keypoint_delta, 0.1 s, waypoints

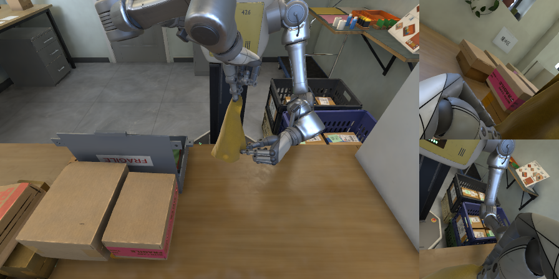R 72 307 492, 4 100 -3, 70 0 72, 0, tips 17 43 136, 18 55 135, 7 48 68, -11 46 60. L 111 506 477, -95 27 17, 17 -1 98, 0, tips 17 -43 136, 18 -57 136, 7 -49 68, -11 -47 60. Base. Camera 682, -1 69 72, 100 1 0

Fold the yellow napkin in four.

R501501501495500502500500495t503527489i505477490m500500500r500499501 L513497499501501500501501500t502480493i503518493m500500500r500500500 B500500500
